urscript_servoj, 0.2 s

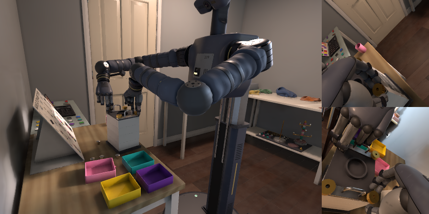R joints 75 54 -81 93 111 -63 -56, 520 -197 190, 0 0 -100, 7 100 0, 29, tips 14 25 124, 23 69 126, 6 69 125, -10 40 62, -22 40 56. L joints 68 16 -78 103 77 -64 -12, 406 -106 190, 0 1 -100, 6 100 1, 23, tips 22 -28 123, 23 -68 125, 5 -65 124, -10 -41 56, -22 -42 51. Torso joints 758. Base. Camera 649 680 437, -41 -87 -26, -91 42 3
servoj([1.3008, 0.9419, -1.4150, 1.6214, 1.9339, -1.1044, -0.9720]) # right
rq_move(178) # right
set_thumb([0.014, 0.025, 0.124]) # right
set_index([0.023, 0.069, 0.126]) # right
set_middle([0.006, 0.069, 0.125]) # right
set_ring([-0.010, 0.040, 0.062]) # right
set_little([-0.022, 0.040, 0.056]) # right
servoj([1.1807, 0.2811, -1.3590, 1.7962, 1.3453, -1.1170, -0.2087]) # left
rq_move(193) # left
set_thumb([0.022, -0.028, 0.123]) # left
set_index([0.023, -0.068, 0.125]) # left
set_middle([0.005, -0.065, 0.124]) # left
set_ring([-0.010, -0.041, 0.056]) # left
set_little([-0.022, -0.042, 0.051]) # left
set_torso([0.758])
set_base([0.000, 0.000, 0.0000])

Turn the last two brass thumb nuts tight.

servoj([1.3080, 0.8808, -1.4023, 1.5236, 2.0060, -1.2515, -1.2011]) # right
rq_move(177) # right
set_thumb([0.015, 0.024, 0.125]) # right
set_ring([-0.010, 0.040, 0.066]) # right
set_little([-0.021, 0.040, 0.057]) # right
servoj([1.1741, 0.2985, -1.3747, 1.8832, 1.1565, -1.1097, 0.1085]) # left
rq_move(189) # left
set_thumb([0.020, -0.026, 0.123]) # left
set_middle([0.006, -0.067, 0.124]) # left
set_ring([-0.010, -0.040, 0.058]) # left
set_little([-0.022, -0.041, 0.053]) # left
set_base([0.000, 0.000, -0.0002])
